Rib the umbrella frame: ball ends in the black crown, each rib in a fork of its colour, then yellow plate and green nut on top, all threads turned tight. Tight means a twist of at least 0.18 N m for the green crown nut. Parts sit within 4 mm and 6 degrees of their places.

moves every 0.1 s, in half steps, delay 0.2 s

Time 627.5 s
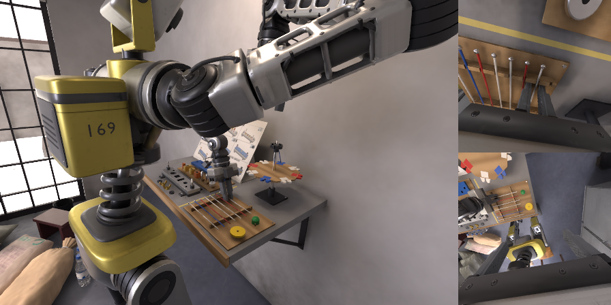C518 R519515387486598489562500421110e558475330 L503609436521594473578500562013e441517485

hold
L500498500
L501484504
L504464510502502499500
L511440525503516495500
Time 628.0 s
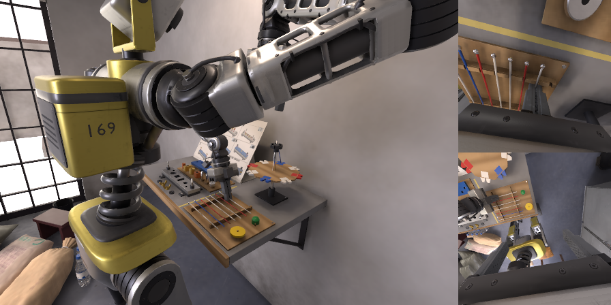C518 R519515387486598489562500421110e558475330 L503609436521594473578500562002e440518485

L516426539508534491500
L519432542511556482500
L519448537516572476500
L519458534520580472500
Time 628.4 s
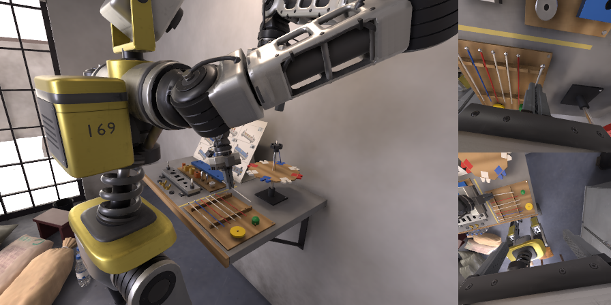C518 R519515387486598489562500421110e558475330 L505597442522594473586495552002e437511487

L519462531520584472500
L519464528520584472500
L521466527522584470500
L522466526522584470500
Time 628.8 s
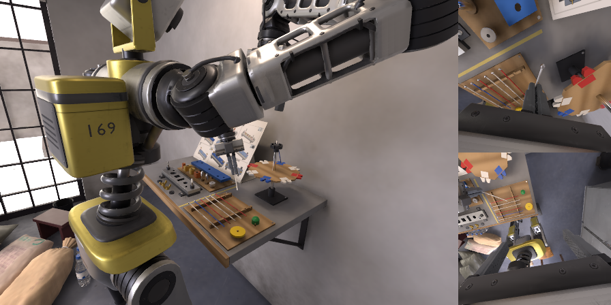C518 R519515387486598489562500421110e558475330 L509587449524593472596473495002e433509488

L524466527522582470500
L525468526523580469500
L527468524523582469500
L528466523526582469500e513496497
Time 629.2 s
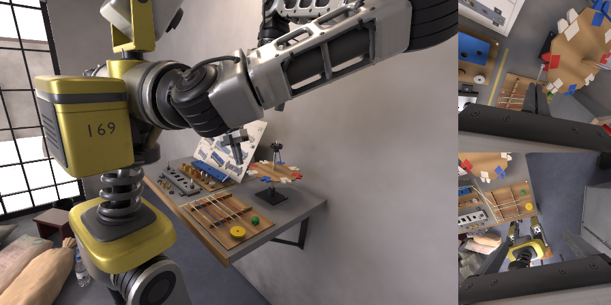C518 R519515387486598489562500421110e558475330 L514579455527592470566460436002e432509489

L531468523526582469500e514496495
L533468522525582468500
L533470519525580468500
L536470516528580468500
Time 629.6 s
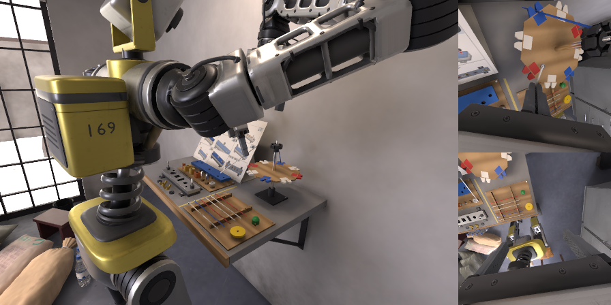C518 R519515387486598489562500421110e558475330 L520572460530590470507466406002e434509488

L539470514528580468500
L542470511528580468500
L548474506528576468500
L557484495524562473500
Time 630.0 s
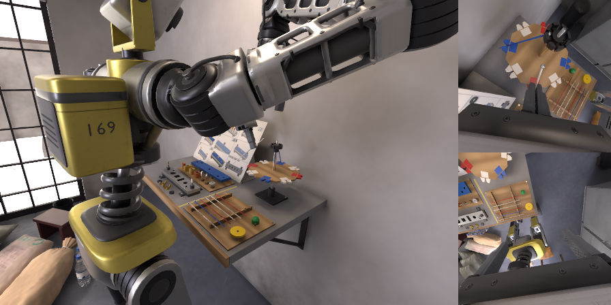C518 R519515387486598489562500421110e558475330 L528565464533589468445490417002e438510486

L562496486518546481500
L545508482511526488500
L522514483
L506510492
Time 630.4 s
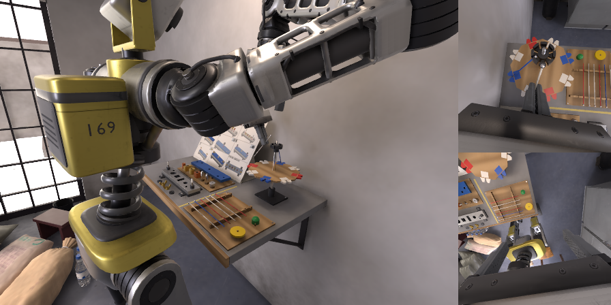C518 R519515387486598489562500421110e558475330 L540561463534588467414515452002e449511481

L502504499
hold
hold
hold
